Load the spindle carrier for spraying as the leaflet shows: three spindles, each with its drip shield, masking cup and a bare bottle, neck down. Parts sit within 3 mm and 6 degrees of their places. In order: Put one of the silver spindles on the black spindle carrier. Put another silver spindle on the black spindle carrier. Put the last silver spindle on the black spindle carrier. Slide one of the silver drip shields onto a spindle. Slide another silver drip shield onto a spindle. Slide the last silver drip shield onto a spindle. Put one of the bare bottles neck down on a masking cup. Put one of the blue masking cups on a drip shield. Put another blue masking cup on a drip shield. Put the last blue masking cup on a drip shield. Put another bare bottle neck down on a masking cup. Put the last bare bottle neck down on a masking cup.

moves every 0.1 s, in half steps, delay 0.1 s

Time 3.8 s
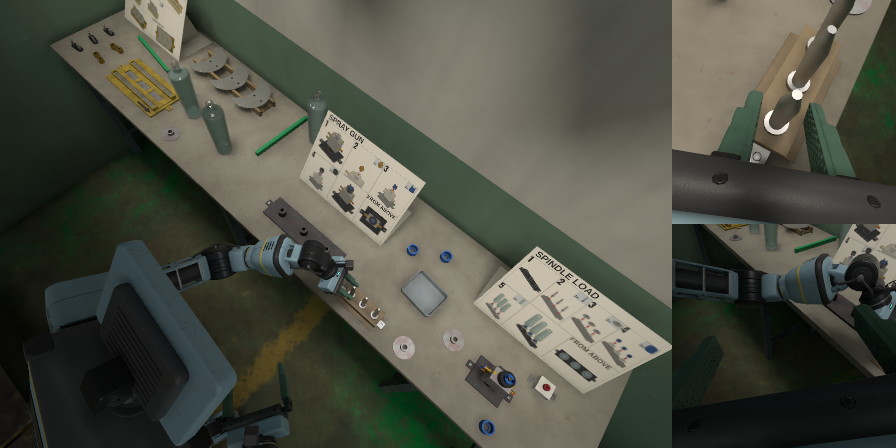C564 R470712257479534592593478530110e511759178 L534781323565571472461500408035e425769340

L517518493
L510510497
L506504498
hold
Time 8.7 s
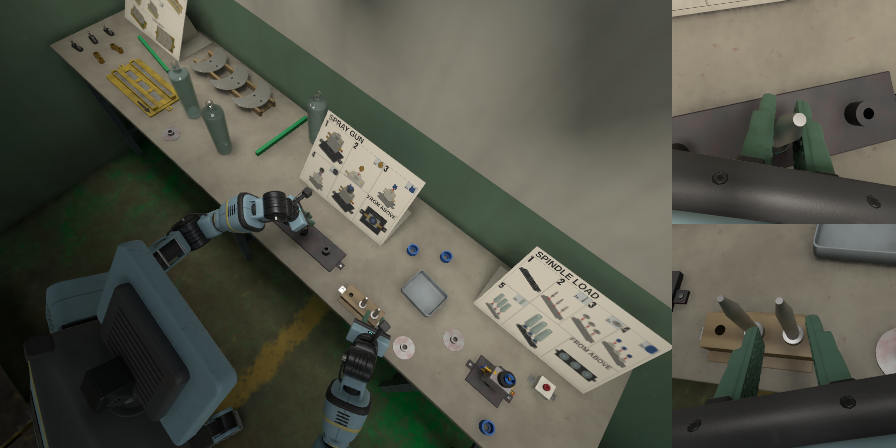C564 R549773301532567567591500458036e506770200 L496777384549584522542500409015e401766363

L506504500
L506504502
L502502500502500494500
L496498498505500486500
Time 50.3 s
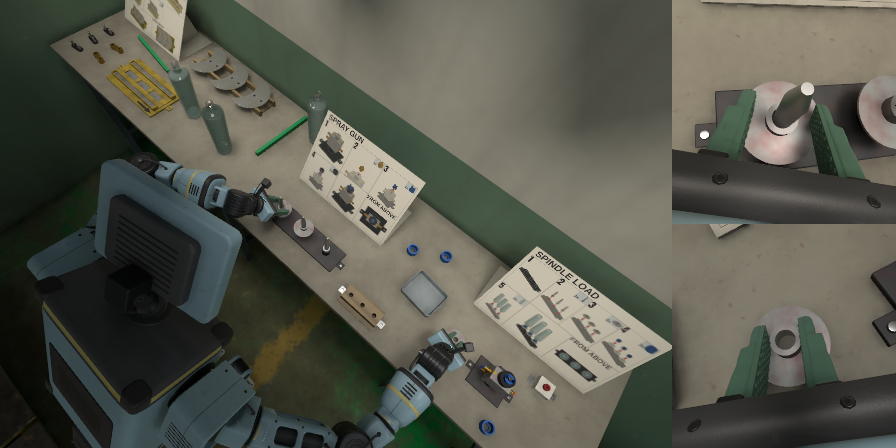C564 R620795289563567540554500416025e526753219 L470782400559571538554500416046e364744403

hold
R498492500 L496496498
R496480502 L492492495
R489460507500496500500 L485482491
R481444517500494500500 L479472488
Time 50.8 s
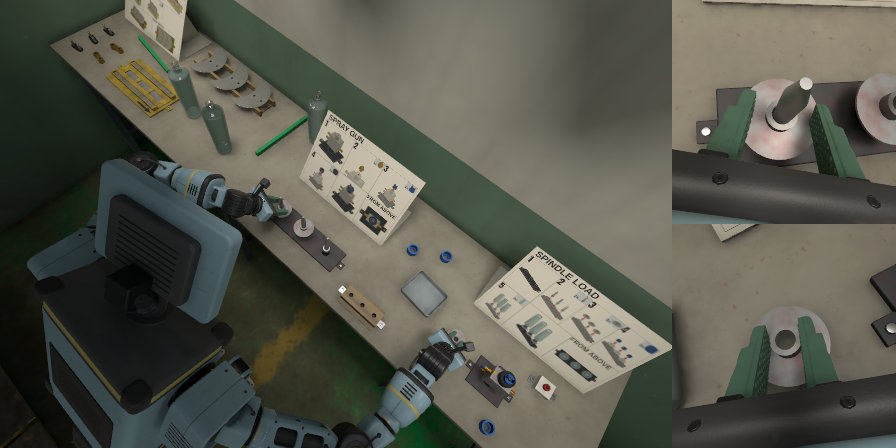C564 R619793289563567540554500416025e526753219 L469781399559571538554500416046e364743403

R464432527500492500500 L471458488500504502500
R449428538500488500500 L464446493498506504500
R434434547500488500500 L462434503498508504500e459458507
R423442554502488500500 L463424515498510504504e457452505
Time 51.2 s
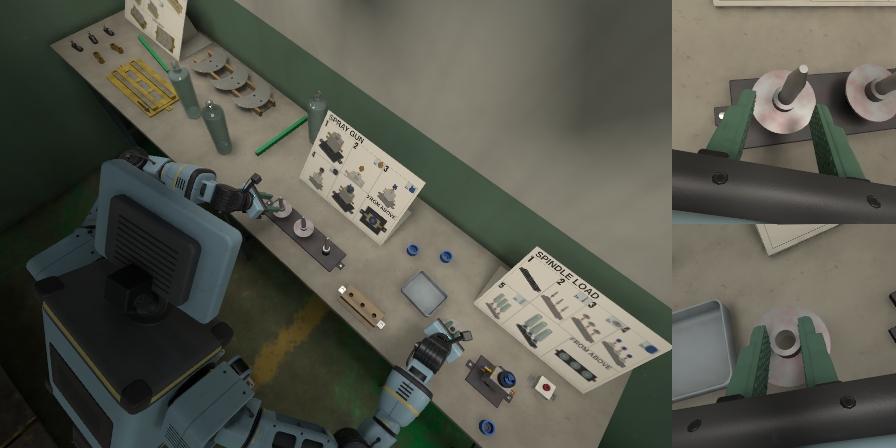C564 R610778296560567544560500420025e526748216 L462771397559572535551500414046e359739404

R419446558502488500500 L461418531498512504500e450454502
R417452560500488500500 L462416545498514504509
R415456561500488500500 L463416555498512504500
R413460561500488500500 L463420563498510502508
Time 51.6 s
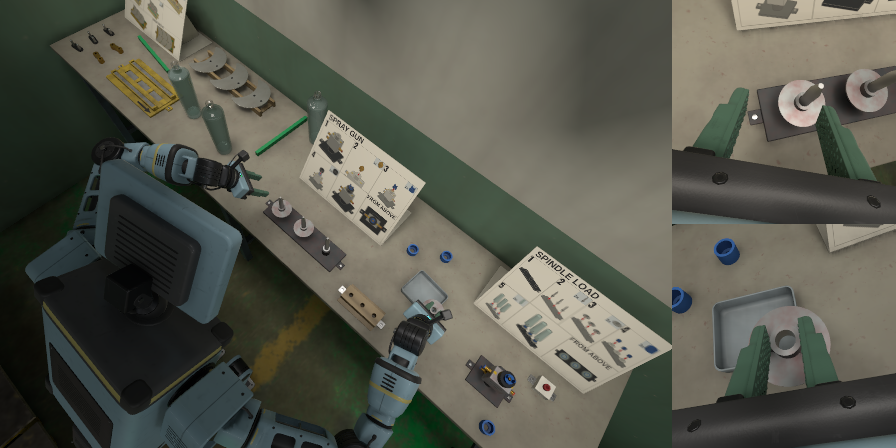C564 R592767309556566550567500425025e526746215 L454753405560574529543500410057e348729404

R413462559500488500500e508492525 L461424567498508500500
R413462559500488500500 L456428571500506500507
R413462559500488500500 L452436572502504498500
R411464559500490502500 L446444574502502496508
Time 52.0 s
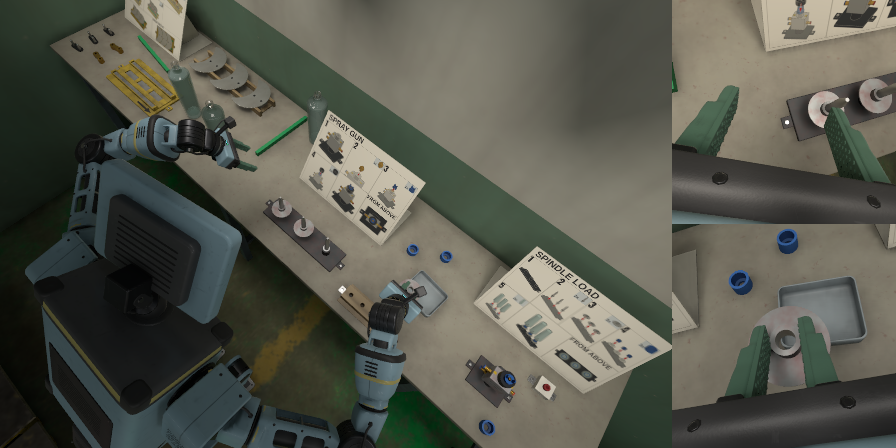C564 R573758322552566555573500431025e528745220 L444736420562575525538500407072e340724403

R409466561500490502500 L438452575502500494500
R409470561500490500500 L430460575502498494507
R407472561500490500500e507494561 L422470572503496492500e447498486
R407474561500490500500 L418480570503496490508e443502483
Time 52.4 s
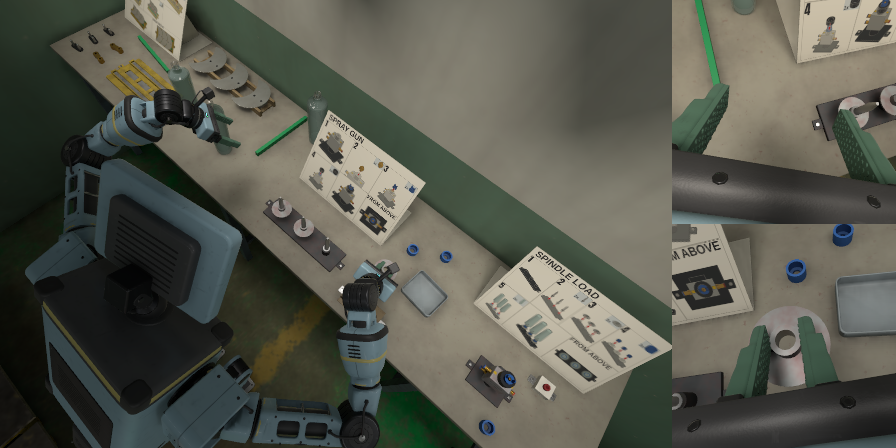C564 R553751335547566558578500437025e530746231 L430726436565572526538500407087e331723401

R407478559500490500500 L415490565505494490500e437512479
R407484561500490500500 L411500563507490489507e434514475
R409492561500490500500 L409510561507488487500
R407500561500490500500 L409518557507488487506
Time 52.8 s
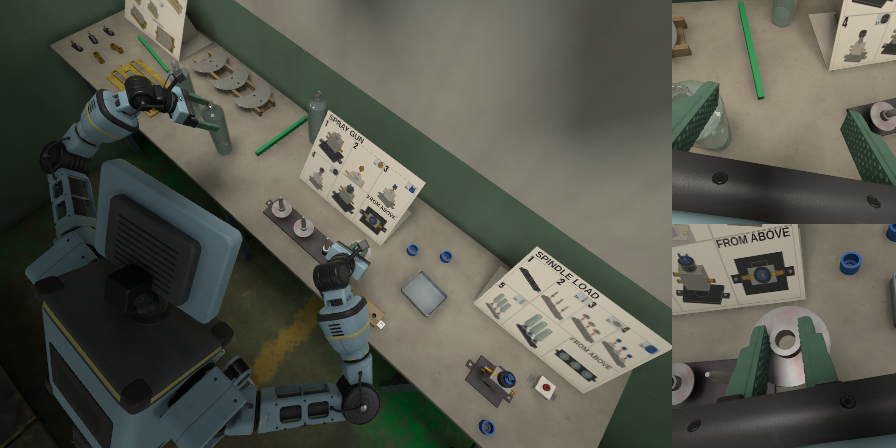C564 R533747348543566562582500443025e530744247 L411725450569565533543500410102e317725397

R413514557500490500500 L407526557507486485500
R424530550500492500500 L409530555507484485500
R443544538500492502500 L410536551509482483500
R464546523 L414542549513480483500
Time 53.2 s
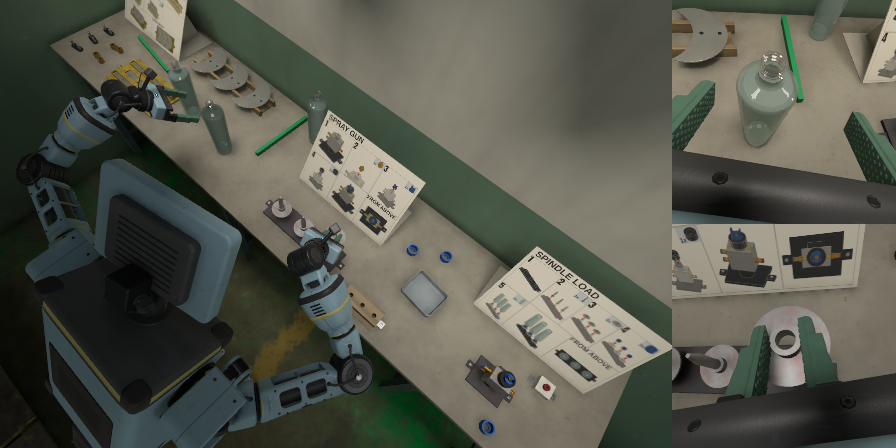C564 R514751360538566564586500449025e526746262 L390731462571555544553500415108e303729388

R481536511500498500500 L416550547514478481500
R492526505 L420556548516476481500
R498512502500498500500 L426562548518476481500
R500504500 L434564547518476481500
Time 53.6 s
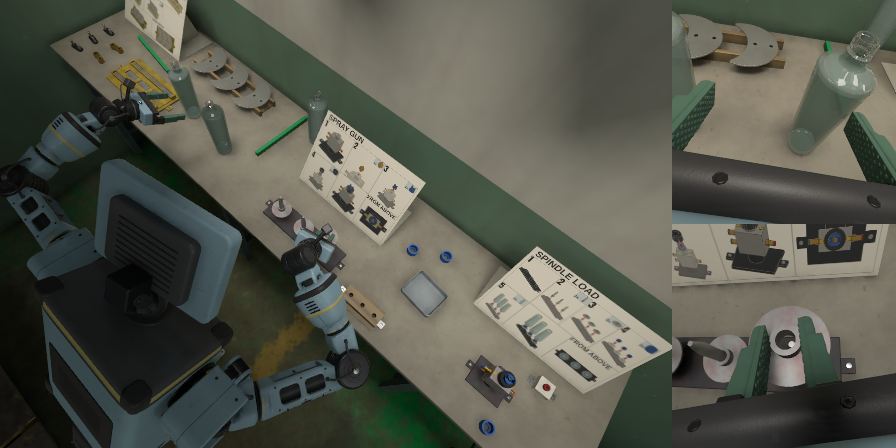C564 R511759362537567565587500450025e525751265 L372742472569539561566501425108e291730377

L440564547520474481500
L450564550522472482500
L461562555521472484500
L473554556521474484500
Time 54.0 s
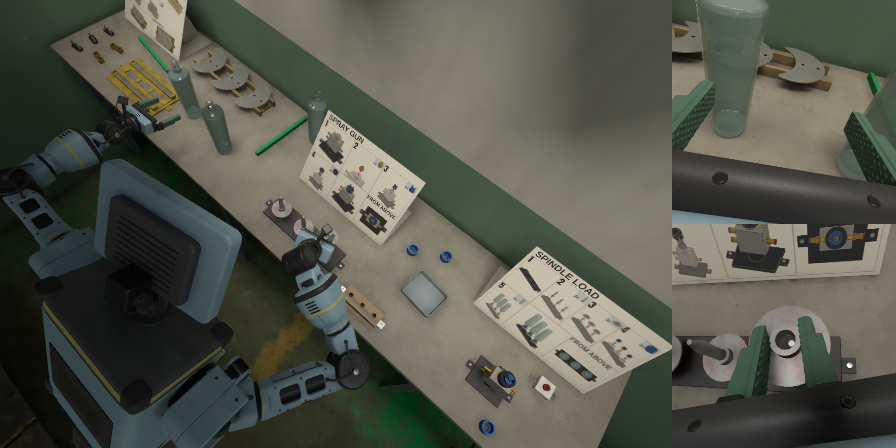C564 R511759362537567565587500451025e525751264 L360756483559520578580501440108e288731374

L487544559519476485500
L499532558517480489500
L510518553513484493500
L513508543508490497500
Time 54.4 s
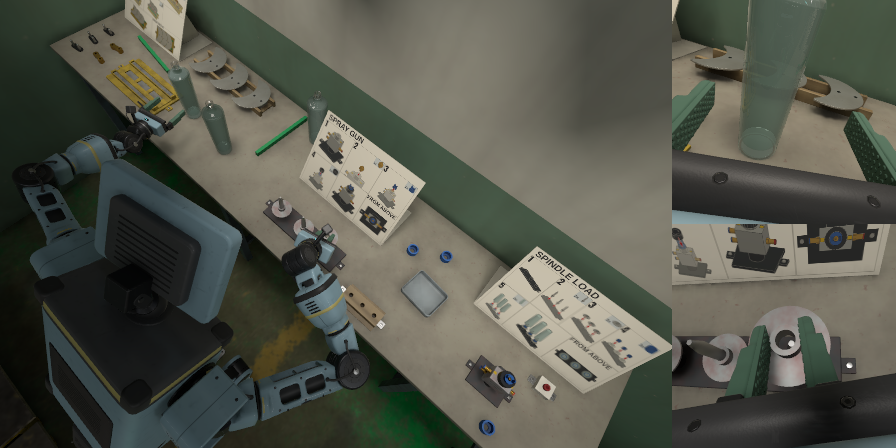C564 R511759362537567565587500451025e525751264 L358765495547503588588500453108e296736382

L512502529504494498500e528506522
L509500519e521498518
hold
hold
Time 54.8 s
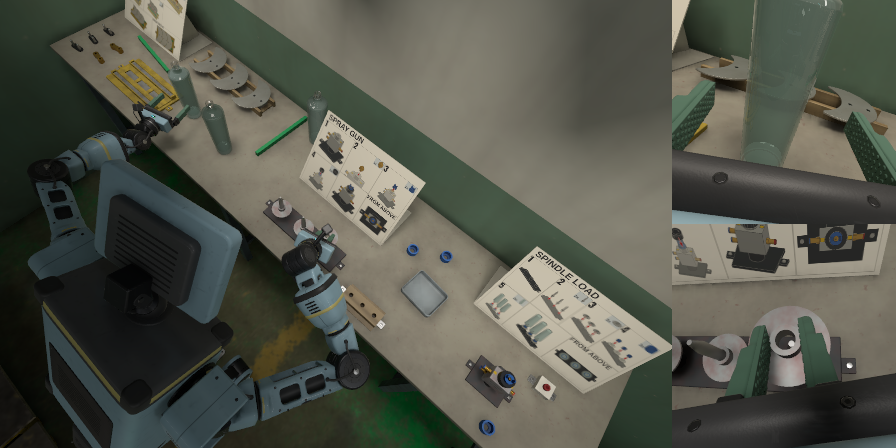C564 R511759362537567565587500451025e525751264 L360766501543500590590501457108e302737388

hold
hold
R500502500 L502500504
R502506500 L501500508
R504510502502502500500 L505498514
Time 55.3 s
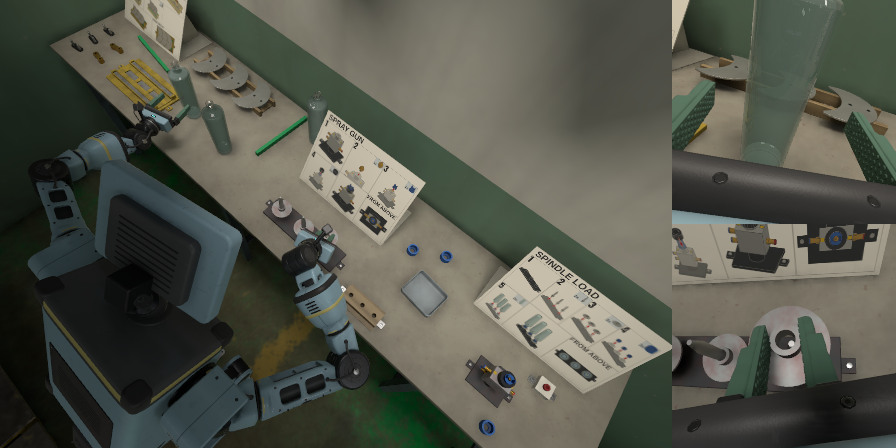C564 R511759362537567565587500451025e525751264 L360766501543500590590500457108e303737388

R504514502 L508496523500500498500
R504522502 L513496533
R502528500 L515498539
R502534500 L519500544
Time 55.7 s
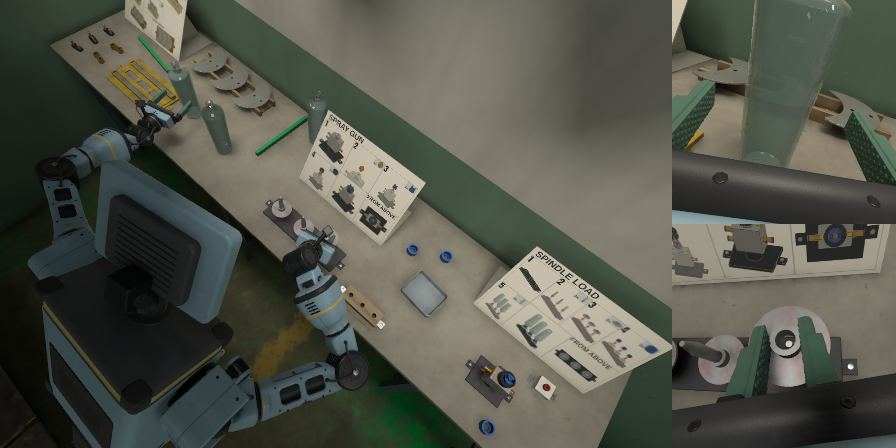C564 R511762363537566565587501450025e524753264 L361765506543500590590500457108e307739391

R500536500 L521500544
R500544500e499516488 L521500544
R500548500 L519500540500500500487
R500552500 L514500531
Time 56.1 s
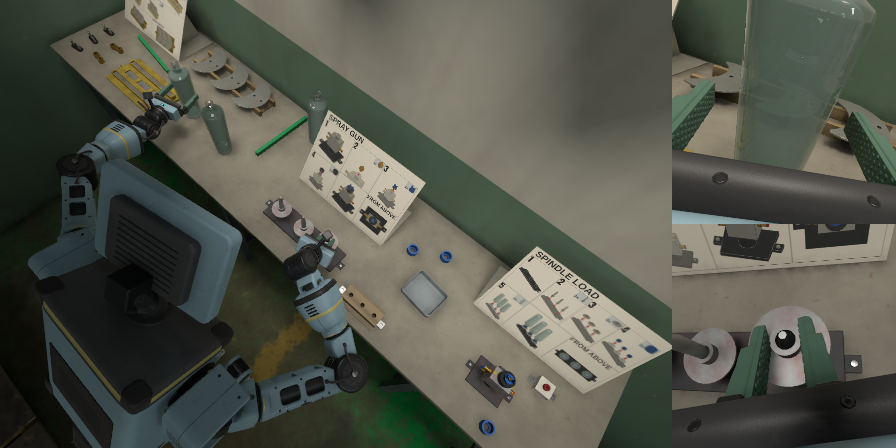C564 R512770363537566565587501450025e524757262 L366765516543500590590500457108e318741397

R500550500 L508498523
R500544500 L505498514
R500532500 L504500506
R500520500 L502500502
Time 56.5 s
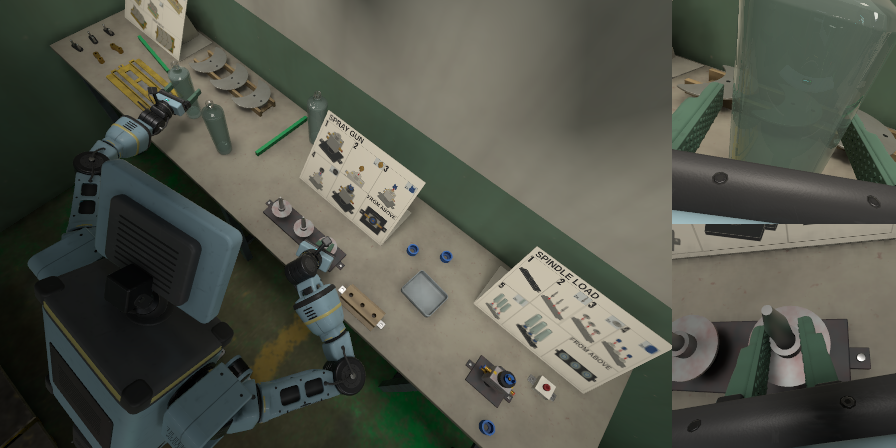C564 R512781363537566565587501450025e523762259 L368765521544500590590500456095e327742400

R500510500
hold
R500504500500500500500
R500504500500500500522 L500500500500500500460
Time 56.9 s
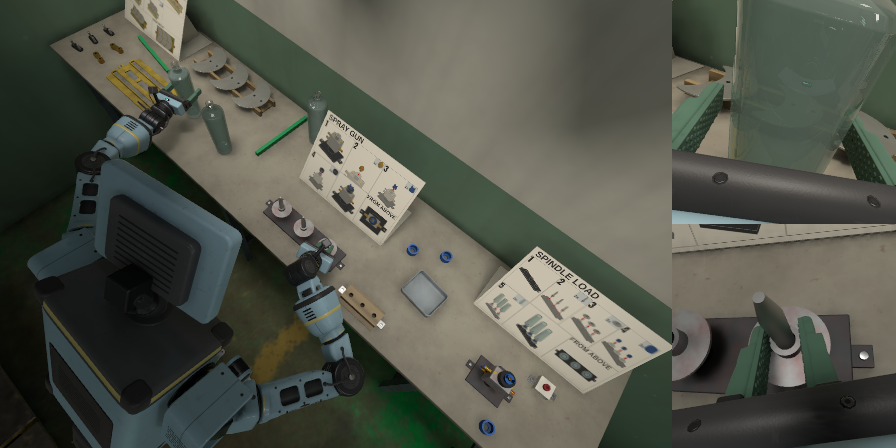C564 R512784363537566565587500450025e522763259 L368765521543500590590500457095e327742400

L500500500500500500460
R500500500 L500500500500500500460
L500500500500500500460
L500500500500500500490
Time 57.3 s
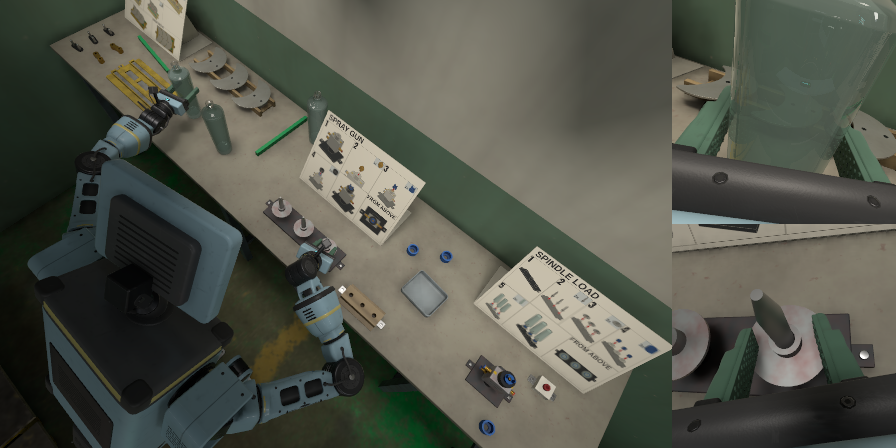C564 R512784363537566565587500450047e522764259 L368765521544500590590500456072e327742400

L500500500500500500490
L500500500500500500490
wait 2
R498496496 L500494500
R495492492 L500486500
R491484483 L498468500
R490476475 L500450500
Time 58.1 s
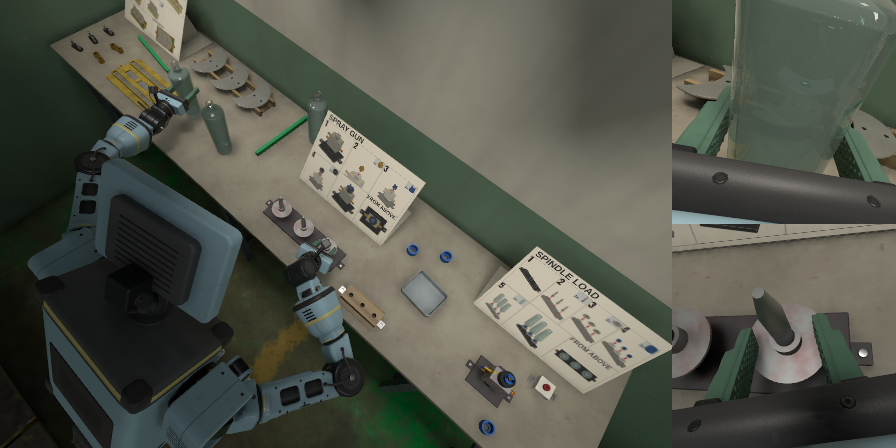C564 R511783362537566565587500450047e522763258 L368764522543501590590500457072e327742400

R493466461498502500500 L500444498
R502462452496502502500 L500446498
R518462447496504504500e517468461 L500456500
R539462441494506504500e520462449 L500468500
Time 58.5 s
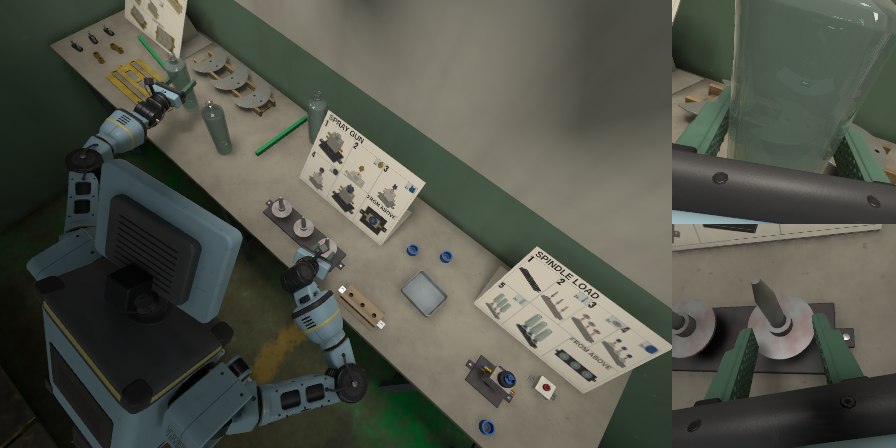C564 R510777354538567564586500450047e525760254 L368754522543500590590500457072e324738399

R561468439492508505500 L500482498
R577474438492508505504
R587480439492508505500
R593484439494510506500
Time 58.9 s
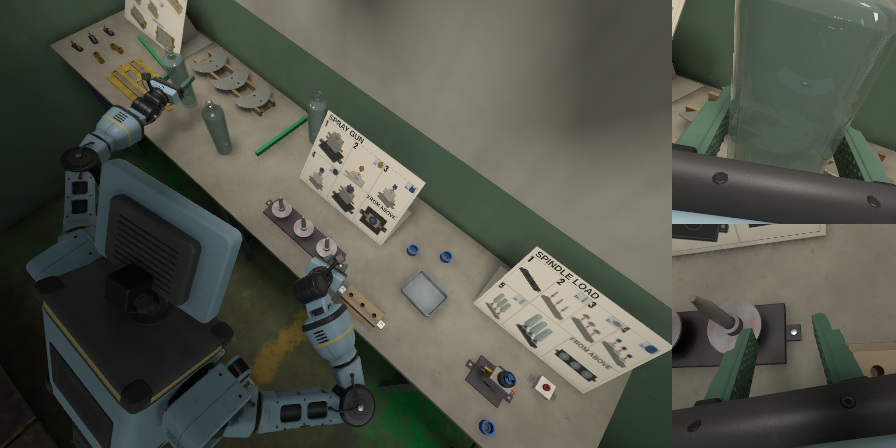C564 R522769341539571559583500445051e528753241 L368750522543500590590500457072e323736399

R595488439494512504500
R595492437494512504505e499470438
R591492435496512504500
R590492429496512504500
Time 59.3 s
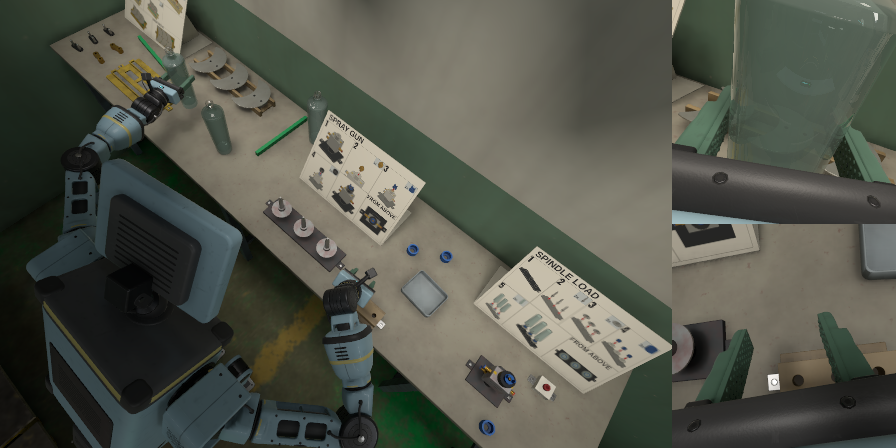C564 R543766328540575552579500438056e529747227 L368750521544500590590500456072e323736399

R586494427496512504500
R584494424498514502504
R583494420498514500500
R579496418498514500500
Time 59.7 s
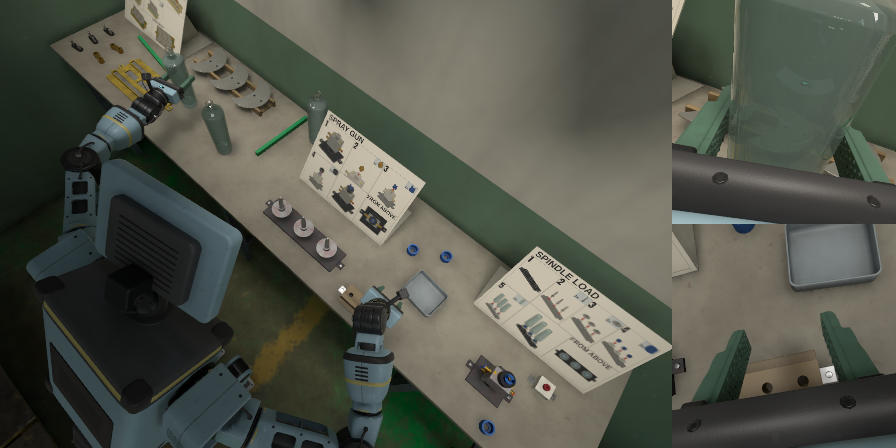C564 R562765313543578546572500431060e527743215 L368750521544500590590500456072e323736399

R575496414500516502500
R573498410500516500505
R571498409500516500500
R568502407500516500500
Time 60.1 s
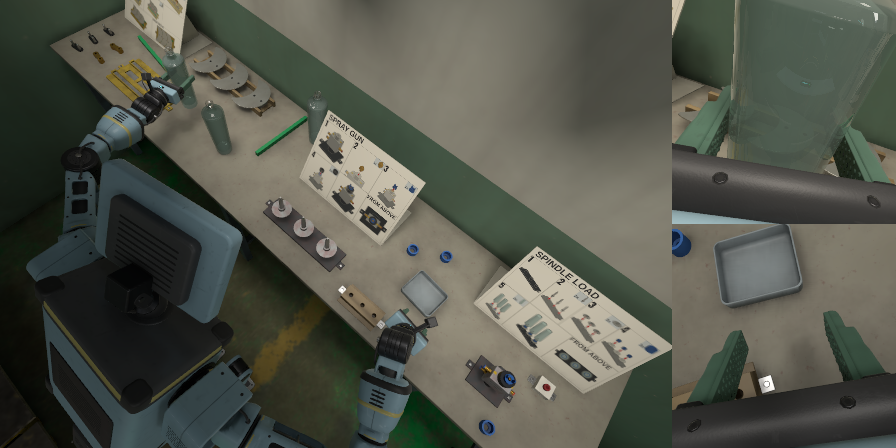C564 R579764294548578540564500423065e523739203 L368750521544500590590500456072e323736399

R564502405500518498500
R562504405502518496500
R560508402502518496500 L500496500
R556512400502520496500
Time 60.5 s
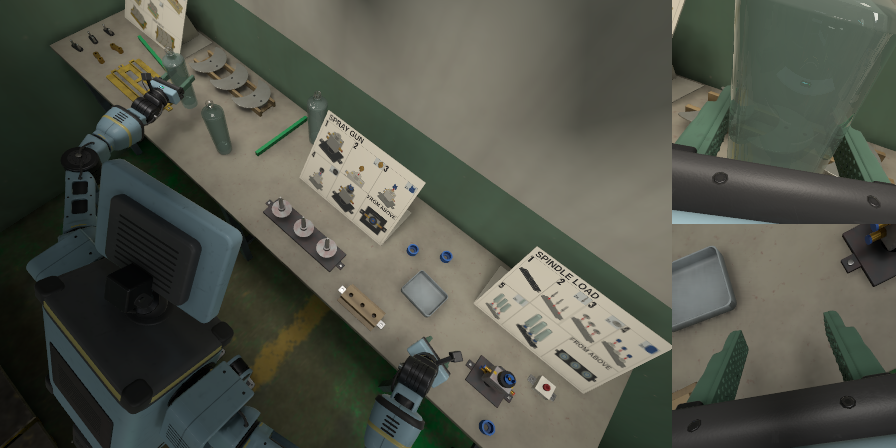C564 R593764274554577534554500416065e518735194 L368750521544500590590500456072e323736399

R552516400502520494500
R550520400502520494500
R548528400502522494500
R548534404503522492500
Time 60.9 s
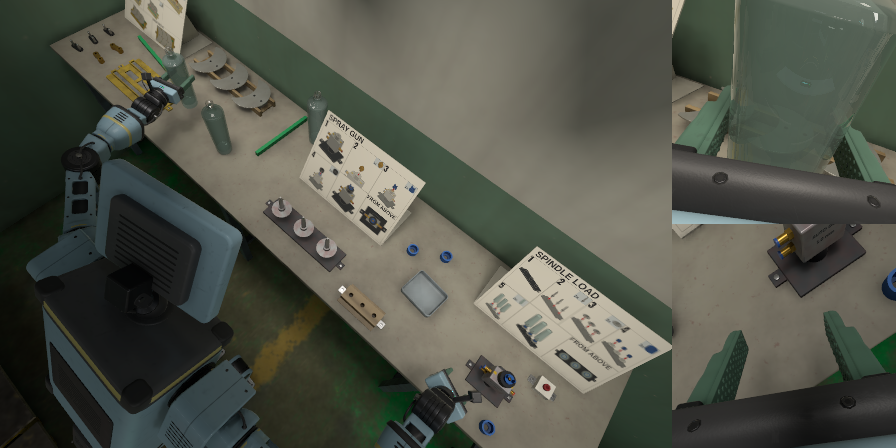C564 R605767252561575527541500409065e513730187 L368750522544500590590500456072e323736399

R549542410503522492500
R553548420503522492500
R553554438503520492500
R552554456501516492500
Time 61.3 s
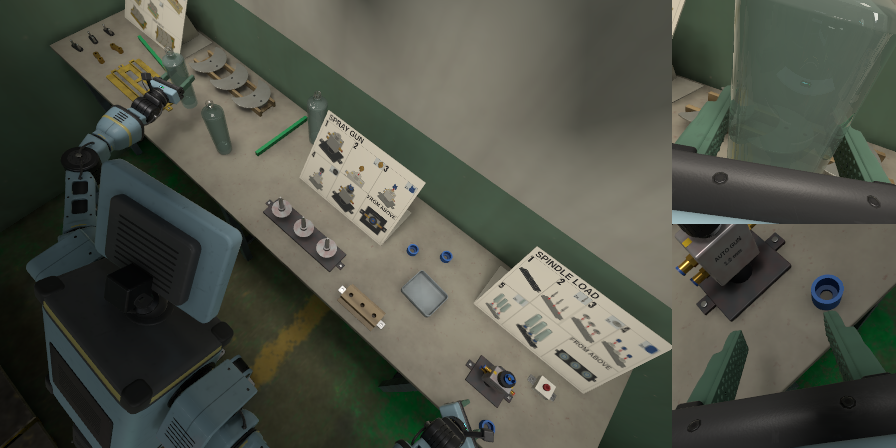C564 R616776232569570518525500403065e512728185 L368750522544500590590500456072e323736399

R546548474500512494500
R537540487500508496500
R524524498
R514512501500502498500
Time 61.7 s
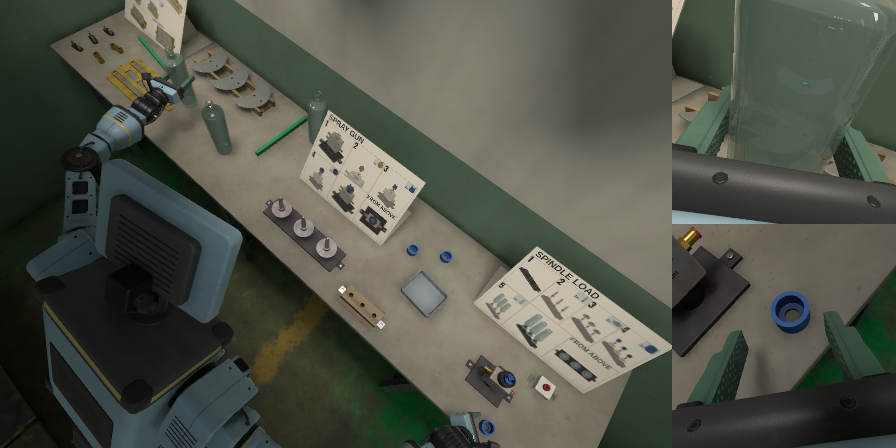C564 R626786225573567512516500401065e516735191 L368750522543500590590500457072e323736399

R508506501
R502502500
hold
hold
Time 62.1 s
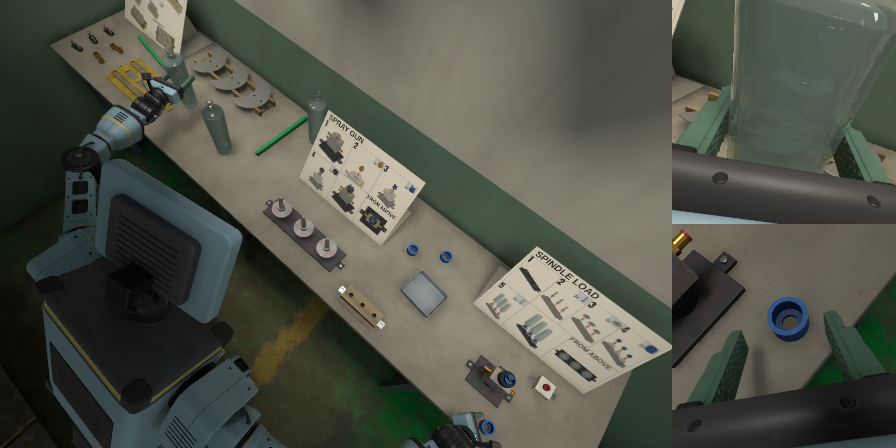C564 R628788225574567511515500401065e517737193 L368750522543500590590500457072e323736399

hold
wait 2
R500502498 L502496498
hold
hold
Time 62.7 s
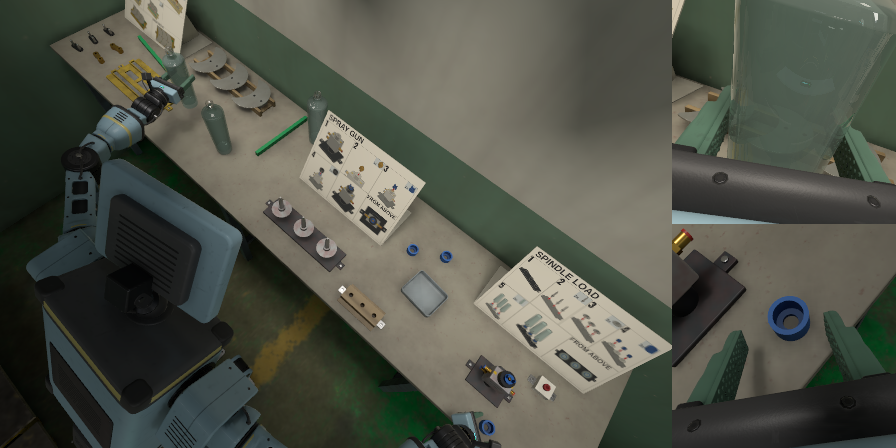C564 R628788225574567511515500401065e517737193 L368750522544500590590500456072e323736399

hold
R502502498
R506506496
R512510497
R518516497500500502500
R522520500
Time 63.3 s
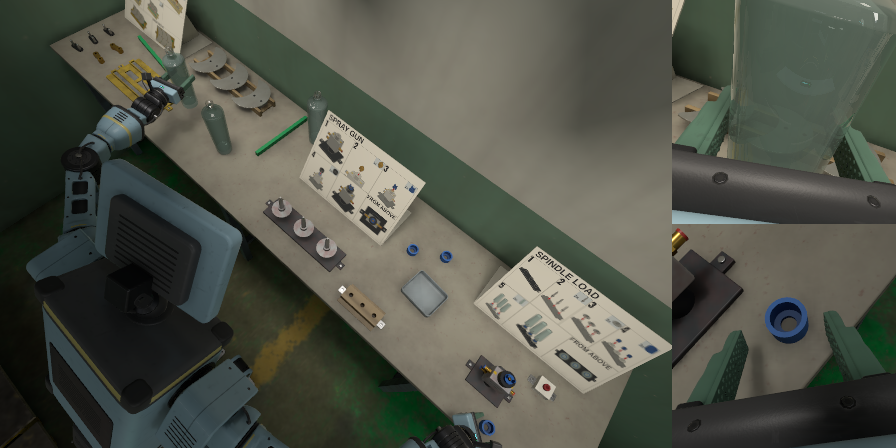C564 R630789225574567511515500401065e518739194 L368750522543500590590500457072e323736399

R522522500500500500490
R522520500
R518516501
R512510501
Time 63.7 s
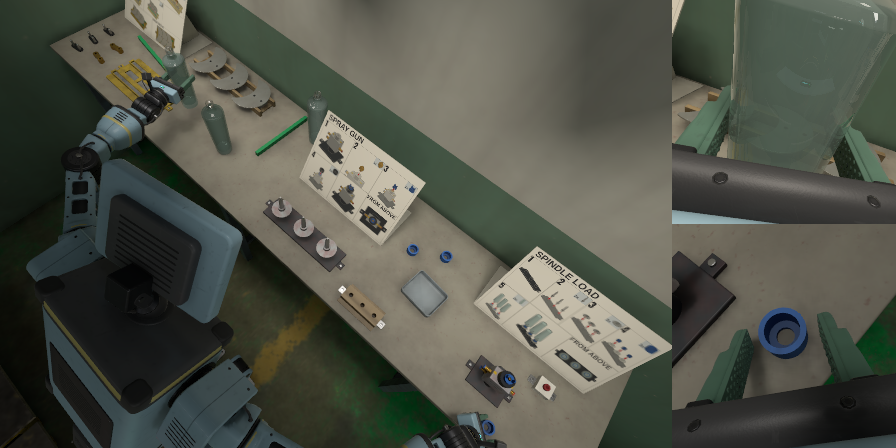C564 R634794225573567511515500401055e521744200 L368750522543500590590500457072e323736399

R506506498
hold
hold
R500500498500502500460
